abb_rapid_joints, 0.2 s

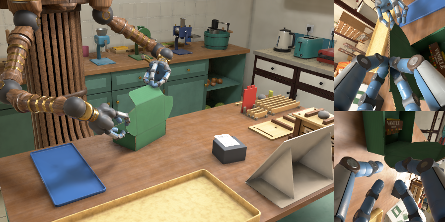R joints 49 54 -66 73 102 -88 -34, 746 -207 170, -6 82 -58, 67 46 58, 40, tips 0 -30 179, 29 0 179, 0 29 179, -29 0 179. L joints 72 56 -95 120 84 -36 55, 670 73 275, 44 -83 -34, -90 -42 -11, 1, tips 0 10 178, 12 0 178, 1 -10 178, -10 1 178. Torso joints 368. Base. Camera 1764 -1063 807, -61 69 -39, 75 67 2
T_ROB_R: MoveAbsJ [49.4,53.9,-66.3,73.0,102.3,-87.6,-33.9], vmax, fine, tool0;
T_ROB_R: g_MoveTo 39.6;
T_ROB_R: Set_thumb [0.0,-29.9,178.7];
T_ROB_R: Set_index [29.0,-0.4,178.9];
T_ROB_R: Set_middle [-0.3,29.3,178.8];
T_ROB_R: Set_ring [-29.1,-0.1,178.7];
T_ROB_L: MoveAbsJ [71.6,55.9,-94.6,119.9,84.5,-36.1,55.4], vmax, fine, tool0;
T_ROB_L: g_MoveTo 1.0;
T_ROB_L: Set_thumb [0.0,10.3,178.0];
T_ROB_L: Set_index [11.8,-0.4,177.8];
T_ROB_L: Set_middle [1.3,-10.3,177.7];
T_ROB_L: Set_ring [-9.8,0.9,178.0];
Set_torso [368.3];
Set_base [0.0,0.0,0.0];

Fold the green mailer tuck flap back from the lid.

T_ROB_R: Set_thumb [0.0,-29.4,179.3];
T_ROB_R: Set_index [29.4,-0.4,179.1];
T_ROB_R: Set_middle [-0.3,29.7,179.0];
T_ROB_R: Set_ring [-29.5,-0.1,178.8];
T_ROB_L: MoveAbsJ [75.3,51.8,-98.5,120.5,82.3,-32.1,44.5], vmax, fine, tool0;
T_ROB_L: g_MoveTo 0.0;
T_ROB_L: Set_thumb [0.0,-17.3,157.2];
T_ROB_L: Set_index [-26.2,2.7,145.8];
T_ROB_L: Set_middle [-4.0,26.8,148.6];
T_ROB_L: Set_ring [29.6,-0.3,146.1];
Set_base [0.1,0.0,0.0];
